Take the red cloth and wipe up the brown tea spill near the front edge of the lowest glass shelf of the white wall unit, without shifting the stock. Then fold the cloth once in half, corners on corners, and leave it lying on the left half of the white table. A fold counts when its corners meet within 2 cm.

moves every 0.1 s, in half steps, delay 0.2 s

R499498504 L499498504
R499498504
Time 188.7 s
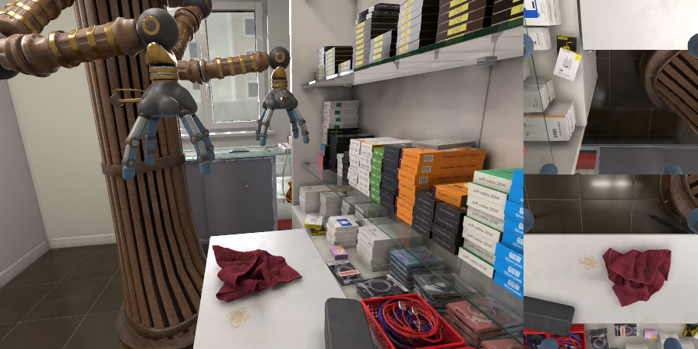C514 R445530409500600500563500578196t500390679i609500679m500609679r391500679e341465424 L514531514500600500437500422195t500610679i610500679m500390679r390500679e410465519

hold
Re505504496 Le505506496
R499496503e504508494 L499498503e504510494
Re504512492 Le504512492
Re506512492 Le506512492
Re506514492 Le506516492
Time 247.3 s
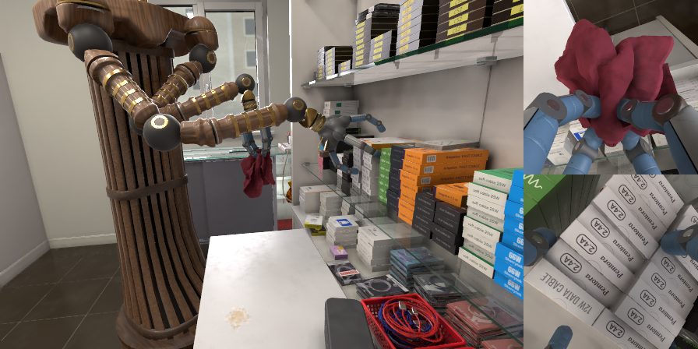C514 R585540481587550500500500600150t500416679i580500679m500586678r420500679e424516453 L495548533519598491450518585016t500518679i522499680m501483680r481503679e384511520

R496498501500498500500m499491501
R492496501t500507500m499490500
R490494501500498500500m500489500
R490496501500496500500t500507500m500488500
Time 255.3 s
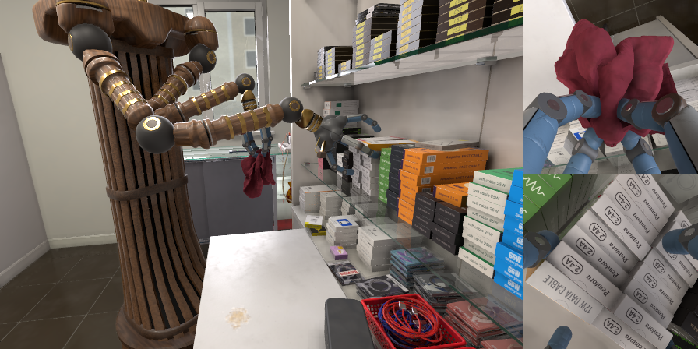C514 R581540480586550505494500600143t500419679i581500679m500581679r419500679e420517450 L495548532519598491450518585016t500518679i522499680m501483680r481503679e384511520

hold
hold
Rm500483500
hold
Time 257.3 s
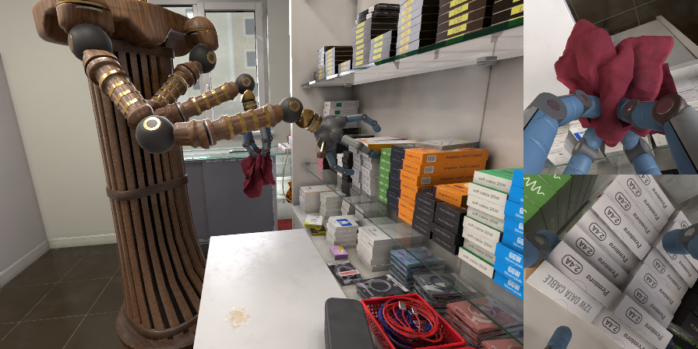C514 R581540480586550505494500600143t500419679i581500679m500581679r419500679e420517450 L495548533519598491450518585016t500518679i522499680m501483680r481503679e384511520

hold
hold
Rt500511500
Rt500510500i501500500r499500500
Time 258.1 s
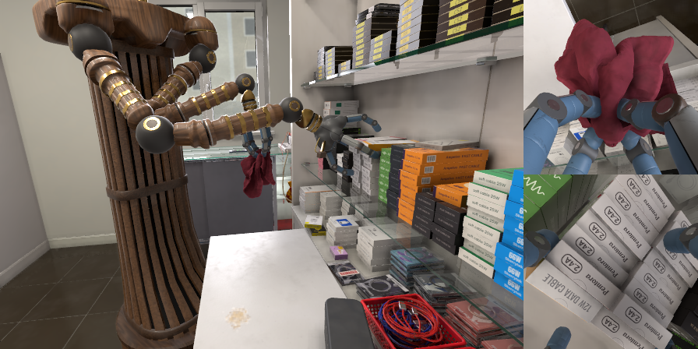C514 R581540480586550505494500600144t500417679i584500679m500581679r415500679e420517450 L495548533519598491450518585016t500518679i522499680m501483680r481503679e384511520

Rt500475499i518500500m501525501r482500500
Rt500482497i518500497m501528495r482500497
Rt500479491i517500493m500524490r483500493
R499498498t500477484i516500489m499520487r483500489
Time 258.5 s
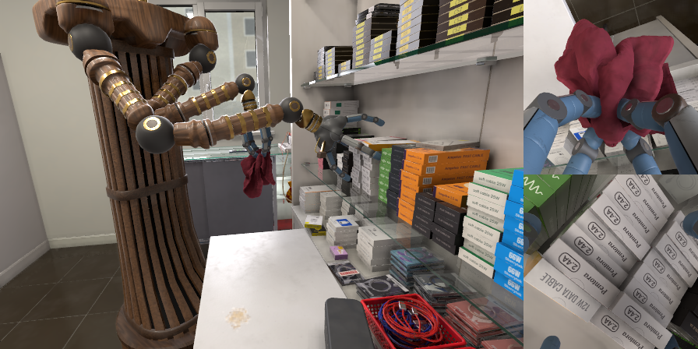C514 R581540480586550505494500600189t500395680i608500679m501602682r392500679e420517450 L495548533519598491450518585016t500518679i522499680m501483680r481503679e384511520

Rt500471478i518500488m499520486r482500488
Rt500469472i519500488m500519487r481500488
Rt500475477
Rt500483484m500507496r493500496
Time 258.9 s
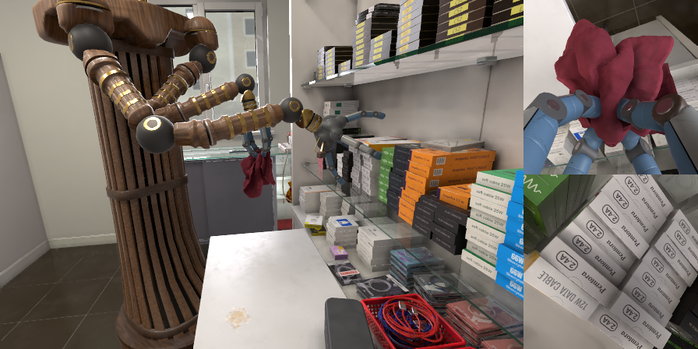C514 R581540481586550506494500600196t500371664i628500667m500628668r372500667e420517450 L495548533519598491450518585016t500518679i522499680m501483680r481503679e384511520

hold
hold
Rt500487489
R496498495t500487490
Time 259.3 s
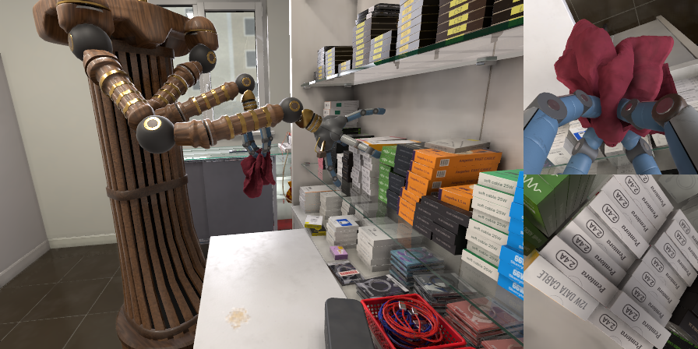C514 R581540481586550505494500600196t500363656i638500662m500638662r362500661e420517450 L495548533519598491450518585016t500518679i522499680m501483680r481503679e384511520

R487496494
R476496492t500487491
R462496490t500488491
R452494490501502497500t500493495
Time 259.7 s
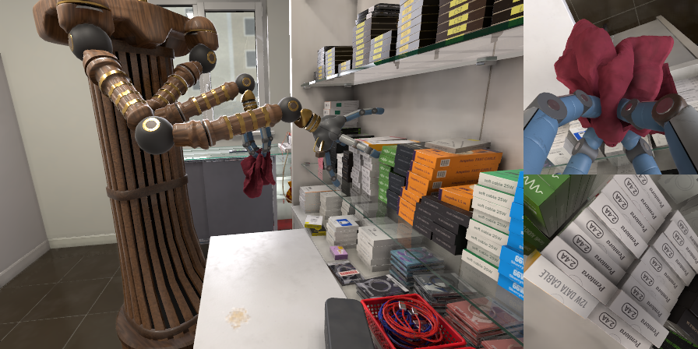C514 R579540480586550505494500600196t500361656i638500662m500638662r362500661e419518450 L495548533519598491450518585016t500518679i522499680m501483680r481503679e384511520

R450492490505504496500t500502501
R454494484510510492500t500504503
R462494475515516488500t500504502
R468494471519520487500 L501500502
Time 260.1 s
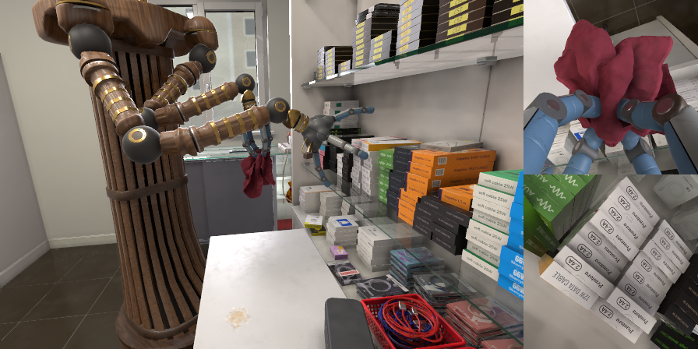C514 R569539477588548504497498600196t500359656i638500662m500638662r362500661e410524448 L495548532519598491450517585016t500518679i522499680m501483680r481503679e384511520

R473494467520522484500t500502501
R474496463519524483500
R472494463519524483500
R473494465522524484500
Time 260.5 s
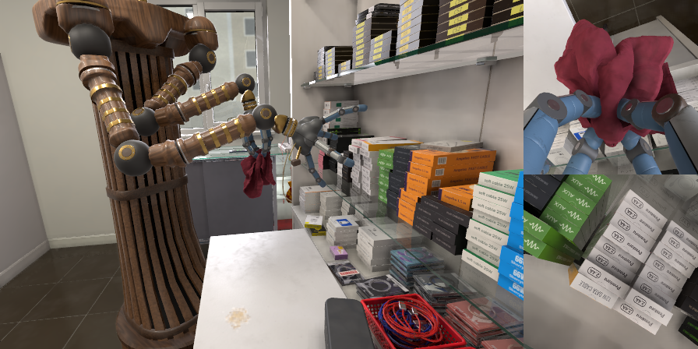C514 R563537469592539496511483598196t500363659i638500662m500638662r362500661e400534455 L495548532519598491450517585016t500518679i522499680m501483680r481503679e384511520

R479496465522524484500
R483498464517522483500
R491502463516520486500
R499508460516520486500
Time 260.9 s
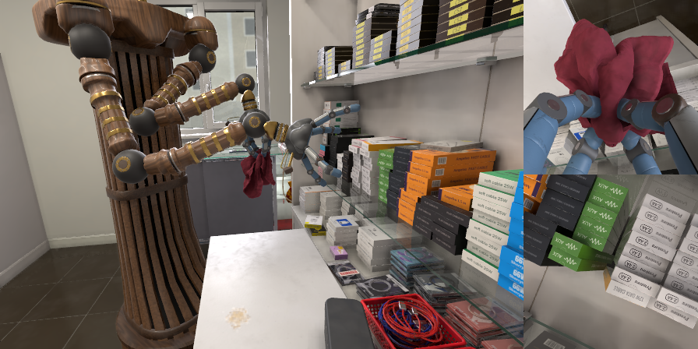C514 R558536460595529485525465590196t500363659i638500662m500638662r362500661e391543465 L495548532519598491450517585016t500518679i522499680m501483680r481503679e384511520

R505510460516520486500
R509512461515518488500
R511512460515518488500
R511512460513518489500
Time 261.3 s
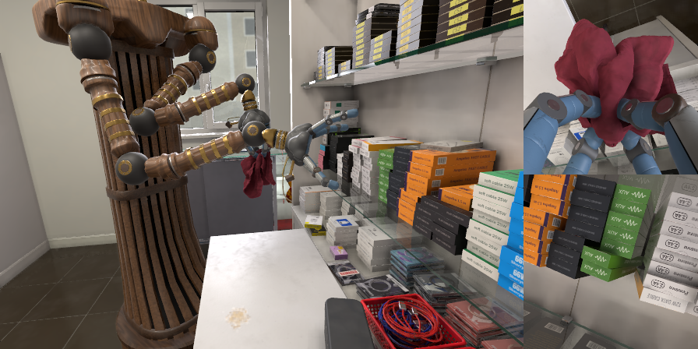C514 R558538450594522475533451581196t500363659i638500662m500638662r362500661e390546472 L495548532519598491450517585016t500518679i522499680m501483680r481503679e384511520

R511512460513518489500
R511512460515518488500
R513512464513516489500
R514512467511514490500e523490500
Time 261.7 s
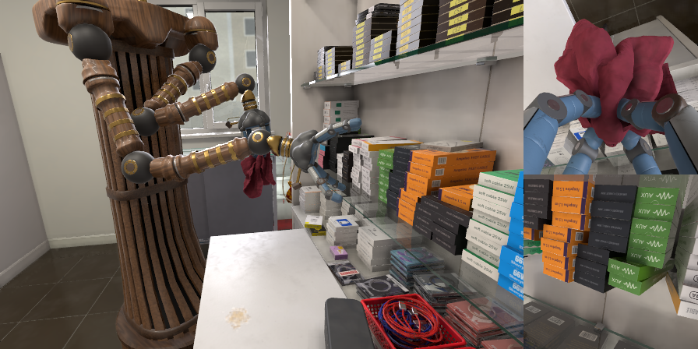C514 R561541440592517465538439570196t500363659i638500662m500638662r362500661e393546475 L495548532519598491450517585016t500518679i522499680m501483680r481503679e384511520

R517510475510512492500e525488493
R519510481507508495500
R522510490
R525510498500502500500
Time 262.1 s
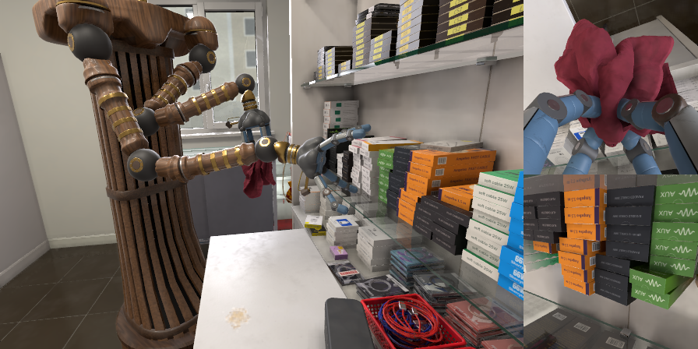C514 R564544433590514458539431560196t500363659i638500662m500638662r362500661e397544476 L495548532519598491450518585016t500518679i522499680m501483680r481503679e384511520

R523508500
R520508503
R514506504
R509502501
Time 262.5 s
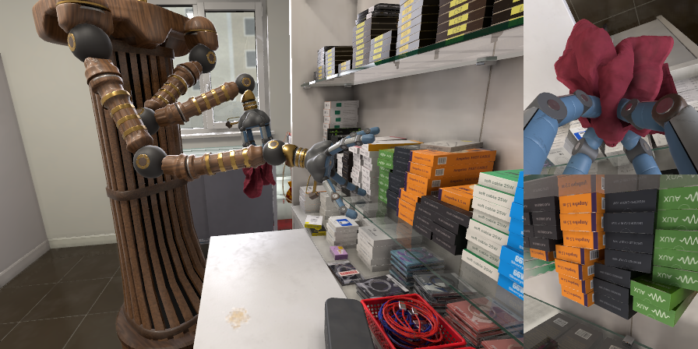C514 R570546432589514457540430559196t500363659i638500662m500638662r362500661e403542476 L495548532519598491450518585016t500518679i522499680m501483680r481503679e384511520

hold
hold
R506500504
R516500503
